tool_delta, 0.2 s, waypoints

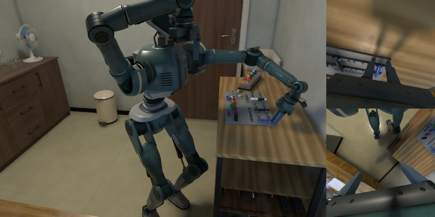R 69 247 878, 0 100 0, 77 0 63, 110. L 564 660 1102, -38 92 9, -22 0 -98, 29. Base. Camera 1486, -2 45 89, 100 5 0

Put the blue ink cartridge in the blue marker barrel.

R500500500 L500500500500500501471 B500500500
